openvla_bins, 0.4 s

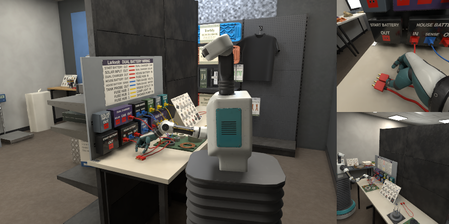R -175 242 1548, -33 87 -36, -85 -10 52, 24, tips 15 20 125, 15 74 125, 7 43 74, -10 40 66, -21 39 60. Base. Camera 1453, -2 -98 -21

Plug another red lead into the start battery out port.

128 143 131 128 128 128 62 128 128 128 128 128 128 128 128 128 128 128 128 128 128 128 128 128 128
